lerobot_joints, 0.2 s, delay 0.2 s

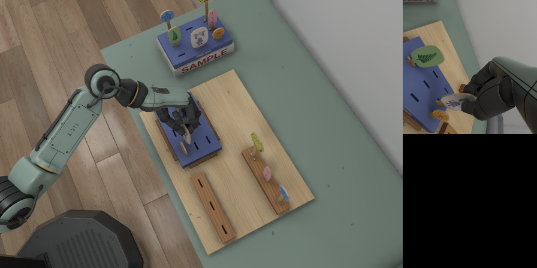R joints -24 14 93 -42 -79 10, 645 82 940, 4 -56 -83, 100 1 5, 0, tips 19 46 149, 31 64 151, 8 66 150, -13 50 71. Torso joints 741. Camera 543 -293 1846, 14 35 -93, 88 -47 -4
{"j1.pos": -24.1, "j2.pos": 14.0, "j3.pos": 93.3, "j4.pos": -42.2, "j5.pos": -78.7, "j6.pos": 10.2, "grip.pos": 0, "thumb_x.pos": 19.4, "thumb_y.pos": 45.8, "thumb_z.pos": 148.9, "index_x.pos": 31.5, "index_y.pos": 64.0, "index_z.pos": 150.8, "middle_x.pos": 8.3, "middle_y.pos": 66.3, "middle_z.pos": 149.9, "ring_x.pos": -13.1, "ring_y.pos": 49.7, "ring_z.pos": 71.4, "t1.pos": 741.2}

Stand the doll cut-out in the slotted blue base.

{"j1.pos": -29.9, "j2.pos": 14.2, "j3.pos": 91.0, "j4.pos": -44.5, "j5.pos": -81.1, "j6.pos": 15.8, "grip.pos": 0, "thumb_x.pos": 20.4, "thumb_y.pos": 52.0, "thumb_z.pos": 147.1, "index_x.pos": 30.4, "index_y.pos": 60.6, "index_z.pos": 149.7, "middle_x.pos": 8.1, "middle_y.pos": 64.1, "middle_z.pos": 149.0, "ring_x.pos": -13.0, "ring_y.pos": 49.7, "ring_z.pos": 71.3, "t1.pos": 741.2}
